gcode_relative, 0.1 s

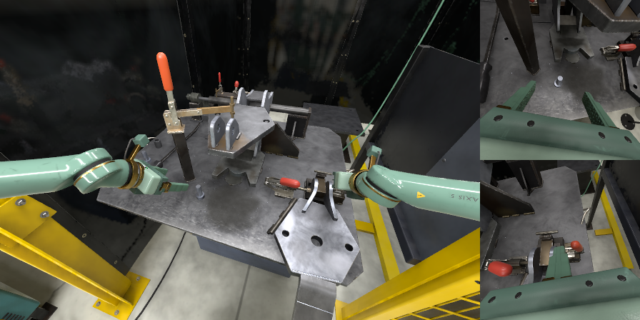R 657 -171 123, 71 9 -70, 14 -99 1, 0. L 470 328 161, 65 -24 -72, -35 -94 0, 91. Base. Head 17 41. Camera 174 25 564, 72 22 -66, 30 -95 0

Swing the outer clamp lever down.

T1 G91 G1 X2.5 Y-2.5 Z-7.3 A0.0 B0.0 C0.0 S0.2
